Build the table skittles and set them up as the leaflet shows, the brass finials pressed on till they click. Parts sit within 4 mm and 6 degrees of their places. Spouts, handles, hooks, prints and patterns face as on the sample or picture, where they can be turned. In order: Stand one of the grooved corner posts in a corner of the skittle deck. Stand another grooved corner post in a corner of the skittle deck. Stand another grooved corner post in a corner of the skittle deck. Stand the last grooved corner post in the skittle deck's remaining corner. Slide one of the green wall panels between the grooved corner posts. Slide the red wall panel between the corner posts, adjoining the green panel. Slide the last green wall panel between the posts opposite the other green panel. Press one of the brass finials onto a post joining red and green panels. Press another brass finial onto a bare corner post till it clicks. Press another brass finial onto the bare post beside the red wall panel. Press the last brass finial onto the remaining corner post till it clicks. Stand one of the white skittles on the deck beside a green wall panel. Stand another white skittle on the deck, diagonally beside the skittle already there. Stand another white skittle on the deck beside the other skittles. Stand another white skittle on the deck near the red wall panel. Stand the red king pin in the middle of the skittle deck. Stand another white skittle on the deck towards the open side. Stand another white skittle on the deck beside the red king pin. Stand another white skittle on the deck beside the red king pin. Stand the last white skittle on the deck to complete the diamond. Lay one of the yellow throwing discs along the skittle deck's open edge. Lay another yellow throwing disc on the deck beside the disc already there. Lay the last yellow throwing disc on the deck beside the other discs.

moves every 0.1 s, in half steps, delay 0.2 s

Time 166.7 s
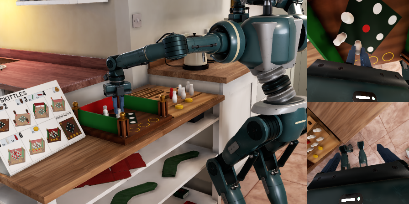C517 R612559745500600501588500548110e686518749 L456618608500600500591501541016e516543568

hold
hold
hold
L500496500
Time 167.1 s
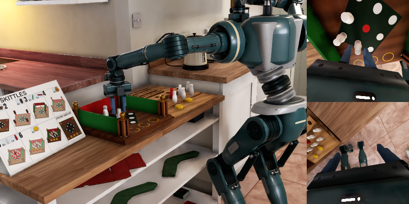C517 R612559745500600501588500548110e686518749 L456618608500600500591501541035e516543568

L500488500
L500478500
L500468500
L504468505e506504494
L512476514
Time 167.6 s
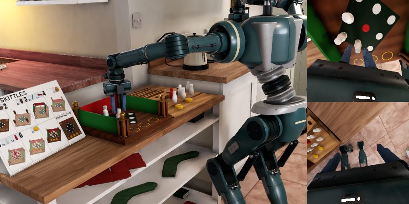C517 R612559745500600501588500548110e686518749 L456616609499600500591501541035e516542568

L527482533
L546484555
L560486571500502500500
L567490579e490504508
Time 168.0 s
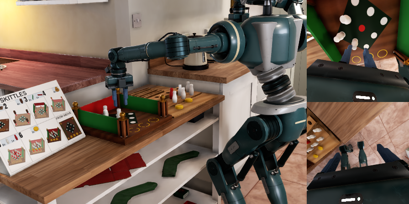C517 R612559744500600501588500548110e686518749 L459610612499600500591501541035e517542567

L569494583499502497500e481510517
L569496583
L569498583500502500500
L569500583
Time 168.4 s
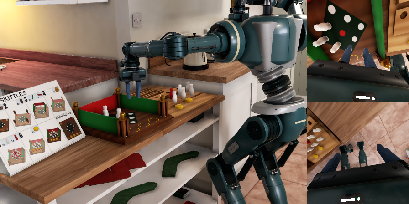C517 R612559744500600501588500548110e686517749 L473608630500600499592501540035e515543569

L569500583501502498500
L570500581
L570500581
L569500583500502500500
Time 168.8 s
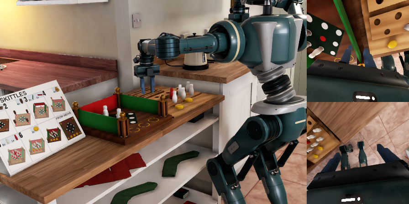C517 R612559745500600501588500547110e686517749 L490607650500600499592500539035e505545580

L569502583
L567504582501502498500
L567508579
L563510577500502500500e473520600
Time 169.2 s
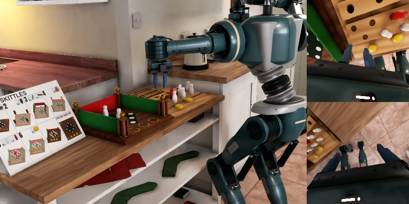C517 R612559745500600501588500548110e686517749 L505608669500600499593500537035e496549598

L553510564e482512585
L535512542
L518510520
hold
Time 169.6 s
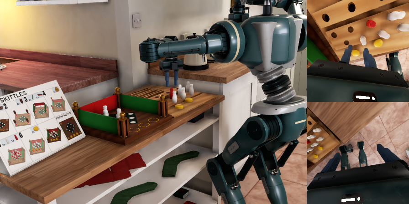C517 R612559745500600501588500548110e686517749 L517609683500600499593500536035e492552613

L502502501
L500500500
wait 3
L500520500
L500538500
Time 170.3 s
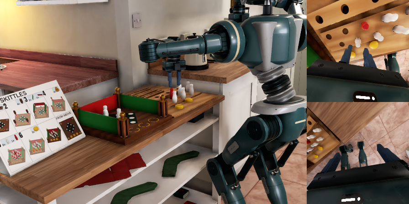C517 R612559745500600501588500548110e686517749 L519611686500600499593500536035e491553617

L500542500
L500538500
L500530500
L500520500
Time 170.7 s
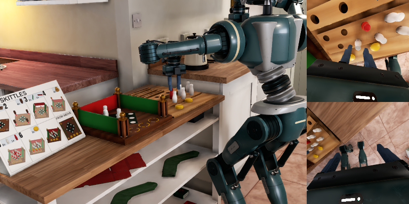C517 R612559745500600501588500547110e686517749 L519618686500600499593500536035e491556617

L500510500
hold
hold
hold
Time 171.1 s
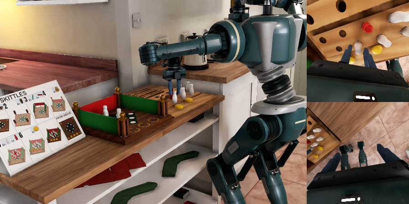C517 R612559745500600501588500547110e686517749 L519622686500600499593500536035e491557617

L500500500500500500477
hold
hold
hold
hold
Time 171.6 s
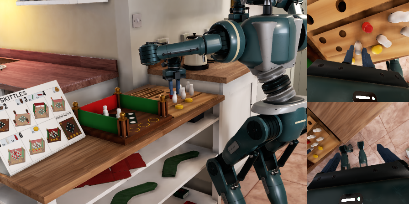C517 R612559745500600501588500548110e686517749 L519622686500600499593500536020e491557617

hold
L500496500500500500494
L500488500
L500478500
L500468500
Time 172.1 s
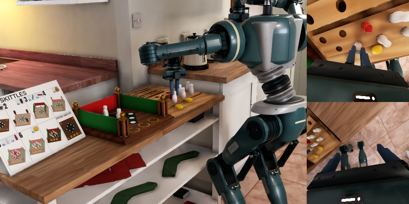C517 R612559745500600501588500548110e686517749 L519621686500600499593500536016e491557617

L497464498
L491466495
L480460486
L463444476500498500500
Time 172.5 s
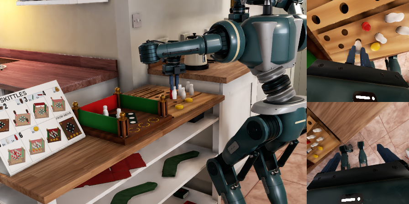C517 R612559745500600501588500548110e686517749 L518614685500600499593500536016e491554616

L447436468
L433438460
L424450452
L419464449500498500500
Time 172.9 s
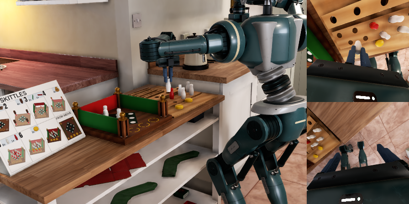C517 R612559745500600501588500548110e686517749 L507601679500600500593500537016e493550605

L414476449
L412486448
L411492447499498502500
L411498447
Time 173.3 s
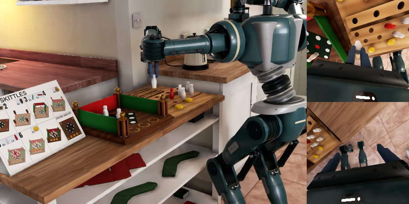C517 R612559745500600501588500548110e686517749 L491595668501600500593499538016e496548595

L411500447500498500500
L409500446500498500500
L411502447499498502500
L411504447
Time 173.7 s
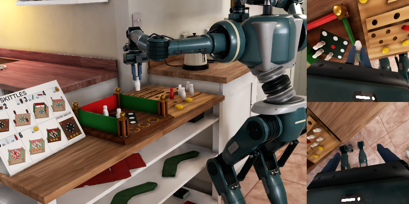C517 R612559745500600501588500548110e686517749 L469594655501600500592499539016e500546587

L411508447
L412516448500498500500
L419526452
L428540457499498502500
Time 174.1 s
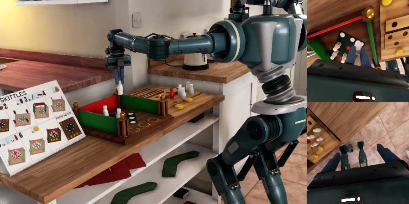C517 R612559745500600501588500548110e686517749 L452596644501600499592500540016e500546587

L444544469
L466536482
L485524494
hold
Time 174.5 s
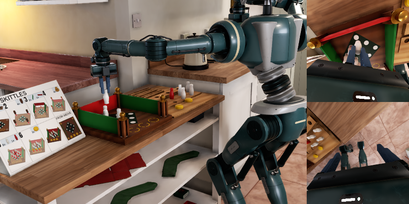C517 R612559745500600501588500548110e686517749 L437605635501600499591500541016e498548592

hold
hold
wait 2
L500520500
L502540501
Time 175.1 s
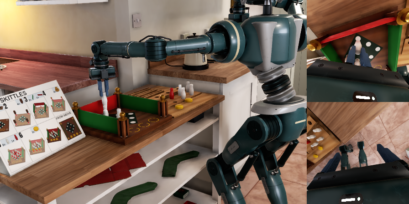C517 R612559745500600501588500547110e686517749 L436606635500600499591500541016e498548592

L501546503
L499544502
L499534502
L500522500
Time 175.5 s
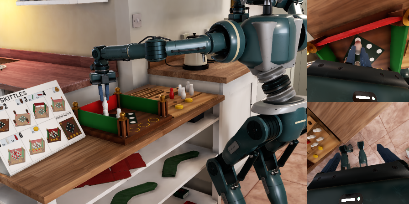C517 R612559745500600501588500548110e686517749 L437614635500600499591500541016e497549593

L500510500
L500504500
hold
hold
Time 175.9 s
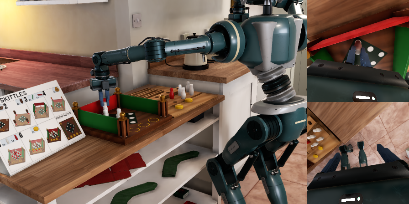C517 R612559745500600501588500548110e686517749 L436618635500600499591500541016e497549593

L500500500500500500519
hold
hold
hold
hold
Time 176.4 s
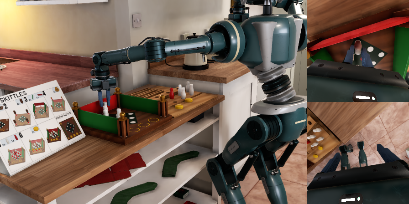C517 R612559745500600501588500548110e686517749 L437618635500600499591501541032e497549593

hold
L500496500
L500490500
L500478500
L500468500
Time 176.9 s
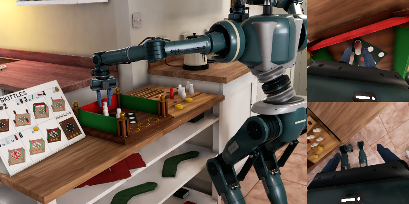C517 R612559745500600501588500547110e686517749 L437618635500600499591500541035e497549593

L505468503
L514476511
L530484525
L550486541
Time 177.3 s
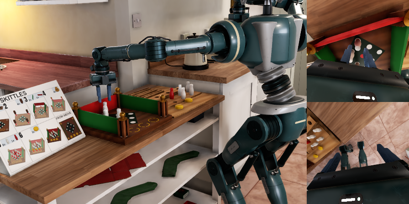C517 R612559745500600501588500548110e686517749 L437612635500600499591500541035e498548592

L566486553500502500500
L574490560
L577494562501502498500
L577496562
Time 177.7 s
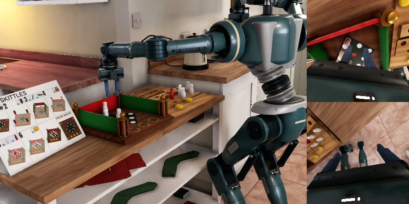C517 R612559745500600501588500548110e686517749 L449608645499600499591501540035e499547590

L577498562
L578500565500502500500
L578500565
L578498565
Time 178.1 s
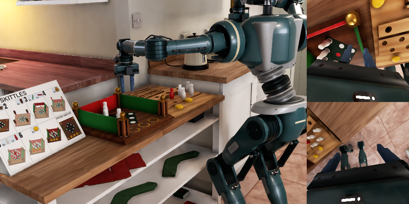C517 R612559745500600501588500548110e686517749 L466608659500600499592500540035e498548593

L579500563501502498500
L578500565
L576500564e483514555
L577502562498502499500e485512561
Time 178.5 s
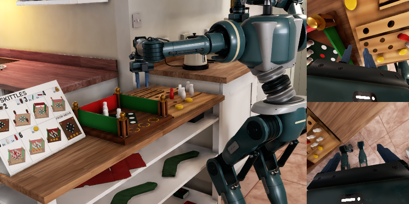C517 R612559745500600501588500548110e686517749 L483607674500600500592500538035e494552602

L579502563e487514569
L578504565500502500500
L574506563
L570510558501502498500
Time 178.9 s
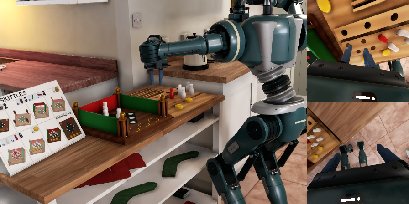C517 R612559745500600501588500548110e686517749 L501608688500600499593500537035e491555617

L557512545
L536512529
L519510516
hold
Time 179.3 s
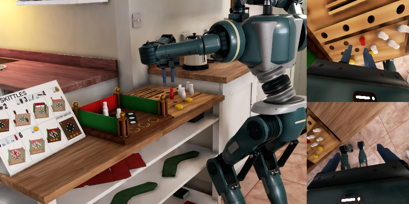C517 R612559745500600501588500548110e686517749 L513610699500600499593500536035e491558628

hold
hold
L500500500
hold
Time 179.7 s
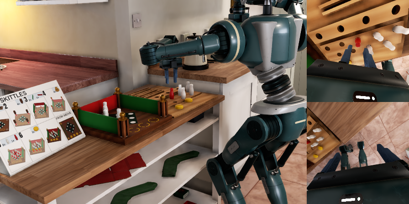C517 R612559745500600501588500548110e686517749 L516611701500600499593500536035e491559631

hold
L500518500
L500538500
L500544500
L500538500
L500530500
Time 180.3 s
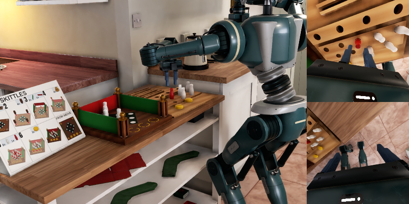C517 R612559745500600501588500547110e686517749 L516615701500600499593500536035e492560631

L500520500
L500510500
hold
hold
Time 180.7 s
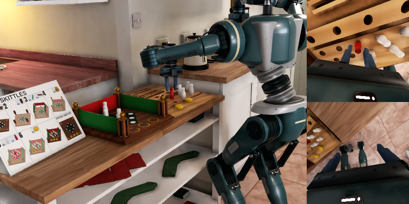C517 R612559745500600501588500547110e686517749 L516622701500600499593500536035e492563630

L500500500500500500477
hold
hold
hold
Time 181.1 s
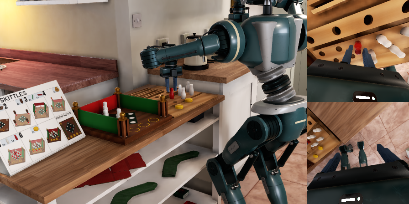C517 R612559745500600501588500548110e686517749 L516622701500600499593500536026e492563630

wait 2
L500498500500500500494
L500492500
L500484500
L500472500
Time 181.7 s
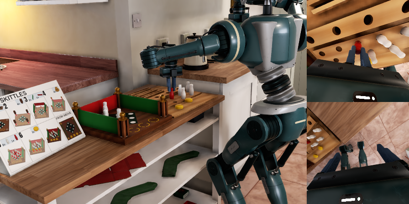C517 R612559745500600501588500548110e686517749 L516622701500600499593500536016e492563630

L500464500
L496464495
L489464487
L478452471
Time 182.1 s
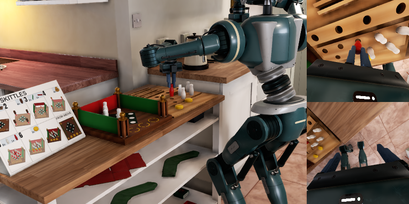C517 R612559745500600501588500548110e686517749 L516616701500600499593500536016e492561630

L466436456500498500500
L455434443
L445444432
L440458425500498500500
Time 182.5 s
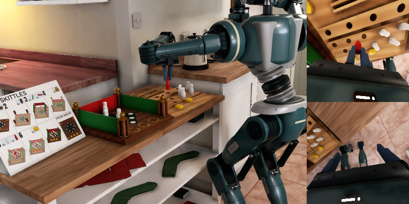C517 R612559745500600501588500548110e686517749 L508602692500600500593500537016e491555619

L438470421
L434482419
L432490420497498501500
L431498417
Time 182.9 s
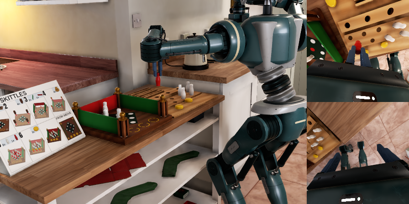C517 R612559745500600501588500548110e686517749 L497595677500600500593500538016e493550605

L431500417
L433500418500498500500e532484438
L434500416e532490447
L433502418e529494455
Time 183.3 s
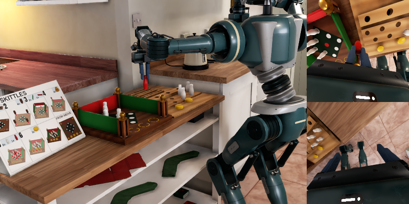C517 R612559745500600501588500547110e686518749 L480594656501600499592500539016e502545585

L433506418499498502500e526492464
L433512418
L436520420500498500500
L440532429
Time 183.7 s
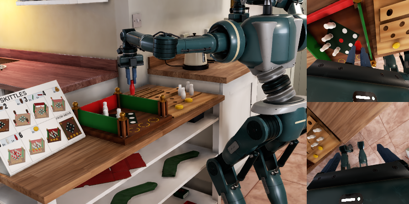C517 R612559745500600501588500548110e686517749 L465596637500600499592500540016e508543576

L448542439
L466540459
L483530478499498502500
L492516493
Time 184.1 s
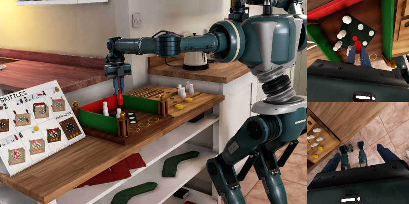C517 R612559745500600501588500548110e686517749 L455603624501600499591499541016e510542574

hold
hold
hold
hold
L502520501
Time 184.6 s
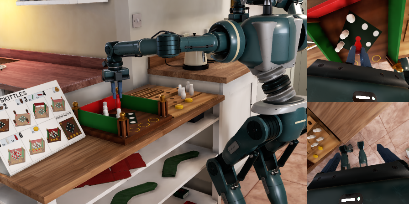C517 R612559745500600501588500547110e686517749 L453606623500600499591500542016e510542575

L501540503
L499548502
L499544502
L500534500
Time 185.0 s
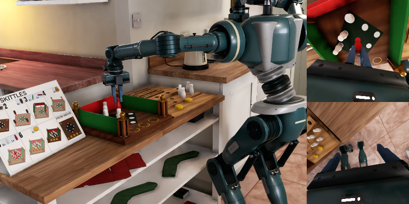C517 R612559745500600501588500548110e686517749 L453611623500600499591500542016e509542575

L500522500
L500510500
hold
hold
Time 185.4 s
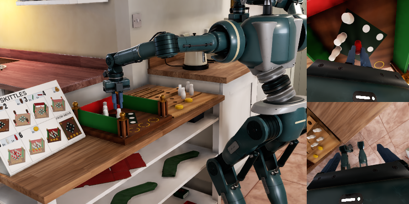C517 R612559745500600501588500548110e686517749 L453618623500600499591500542016e508542577

L500500500500500500519
hold
hold
hold
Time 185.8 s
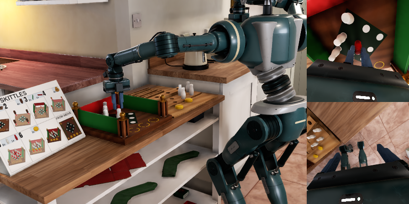C517 R612559745500600501588500548110e686517749 L453618623500600499591500542029e508542577

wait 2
L500496500
L500490500
L500478500
L500468500e508502491
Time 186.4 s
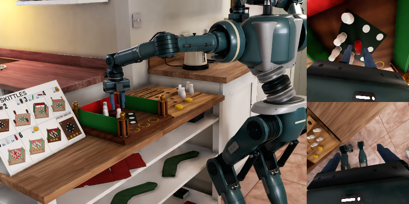C517 R612559745500600501588500548110e686517749 L453618623500600499591500542035e508542576

L507466504e508502491
L515476514e502504497
L529484529500502500500
L549486550
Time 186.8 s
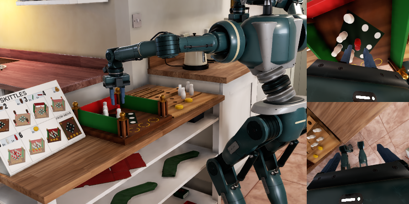C517 R612559745500600501588500547110e686518749 L454612623500600499591500542035e509542575

L567486563
L574490572
L574494575500502500500
L577498574
